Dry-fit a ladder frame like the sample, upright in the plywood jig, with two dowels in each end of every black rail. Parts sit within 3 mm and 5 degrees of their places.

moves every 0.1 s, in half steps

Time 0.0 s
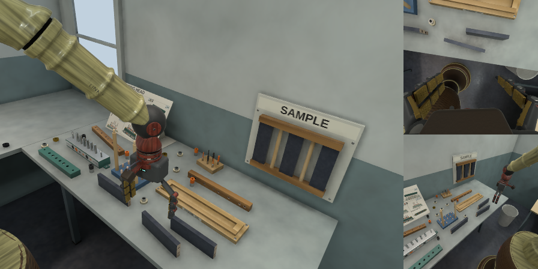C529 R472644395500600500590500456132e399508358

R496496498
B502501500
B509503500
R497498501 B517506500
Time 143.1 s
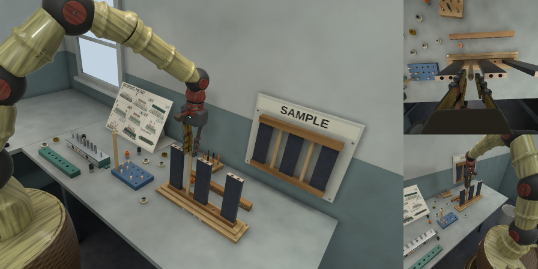C529 R499639469500600501579501439023e422518415

R484448506
R466452515
R435462529
R408470540
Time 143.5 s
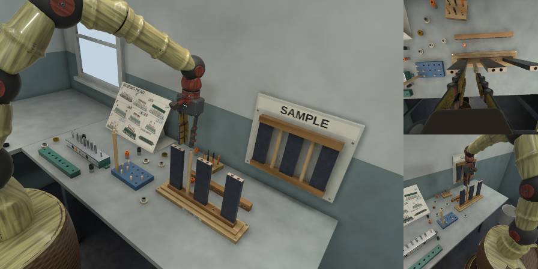C529 R492629472500600501579501439028e415514414

R391478545
R391480547
R392484548
R392486548
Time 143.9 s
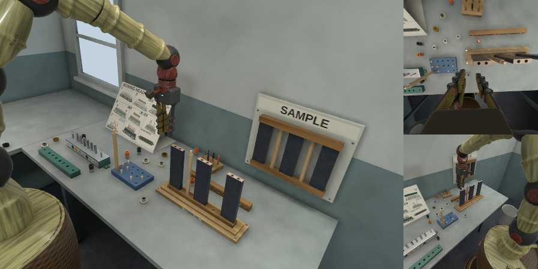C529 R470625481501600500579500439028e403509414

R391488547
R391492547
R391502547
R392512548
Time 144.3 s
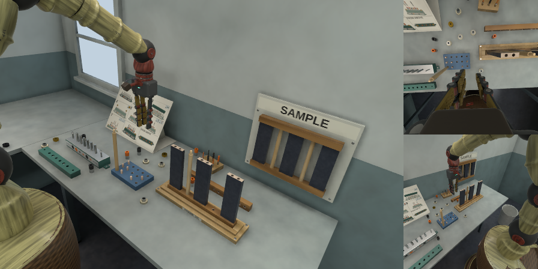C529 R451624490501600500579500439028e394507414

R395520547
R396524545
R399526544
R405528541
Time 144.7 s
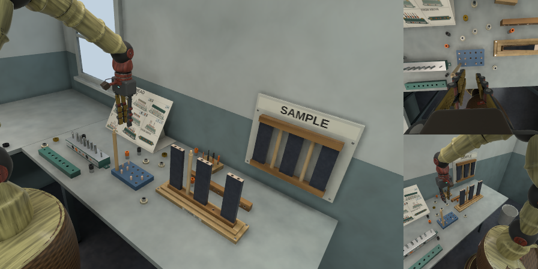C529 R426629501501600500579500439028e388508418

R422530533
R442530523
R467524513
R487518505
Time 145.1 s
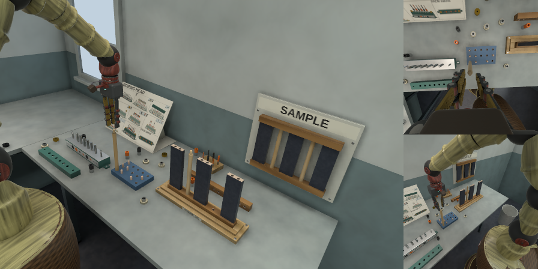C529 R413636507500600500579500439028e385509422

R498510499
hold
R501498498500500500500
R499496497
